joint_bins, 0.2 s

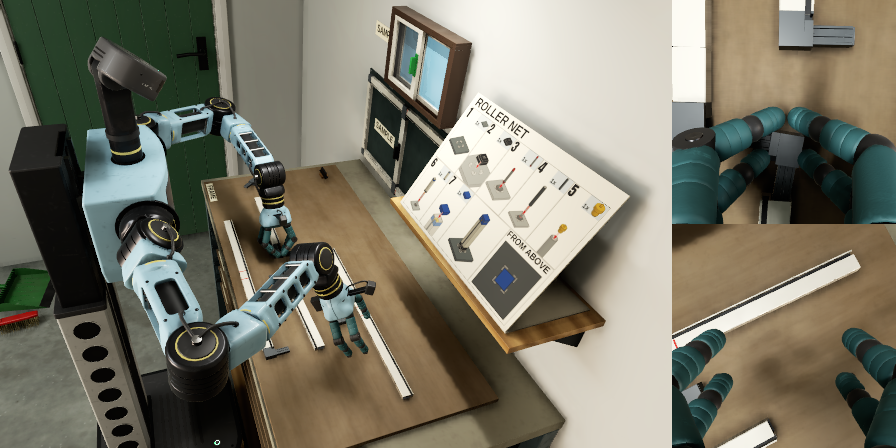R joints 53 84 -57 128 -121 79 -19, 458 -367 102, 43 -20 -88, -43 -90 0, 80, tips 19 -48 131, 19 48 131, -19 48 131, -19 -48 131. L joints 82 40 -97 118 -98 63 -99, 386 25 33, 2 -34 -94, -100 -5 0, 1, tips 18 10 128, 19 -7 127, -19 -18 131, -19 18 130. Torso joints 657. Base. Camera 122 -1026 937, 30 74 -60, 94 -34 6

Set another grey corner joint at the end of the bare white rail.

128 128 128 128 128 128 128 183 128 128 128 128 128 128 128 128 128 128 128 128 128 129 128 129 125 128 138 2 128 128 128 128 128 128 128 128 128 128 128 128 128 128 128 128
